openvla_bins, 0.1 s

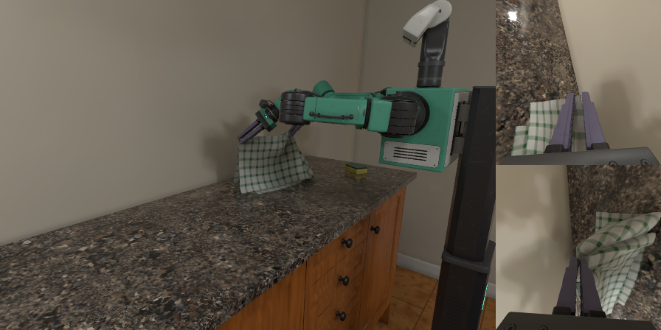R 195 -145 1373, -46 65 61, 47 76 -45, 5. L -23 -99 1194, -77 60 22, -47 -76 45, 12. Camera 405, 0 -97 -24

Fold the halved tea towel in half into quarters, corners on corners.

123 125 133 130 122 128 19 127 127 128 131 121 129 17
